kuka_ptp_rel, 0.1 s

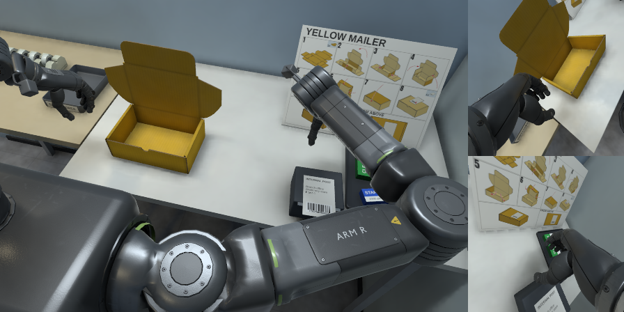R joints 98 66 -94 105 54 -86 87, 517 -404 137, 0 1 -100, 69 -72 0, 66, tips 15 6 124, 21 87 126, 4 87 125, -13 88 122, -28 90 109. L joints 52 62 -36 129 70 -80 24, 414 217 158, 0 0 -100, -86 52 0, 31, tips 14 -24 124, 21 -69 125, 4 -69 125, -12 -70 122, -28 -73 109. Torso joints 253. Base. Camera -76 -289 712, 62 13 -77, 23 -97 3

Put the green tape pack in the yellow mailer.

R: PTP_REL {A1 -0.38, A2 -0.74, A3 0.13, A4 -2.46, A5 -0.37, A6 -1.18, A7 1.82}
R: GRIP(66.2)
L: GRIP(30.8)
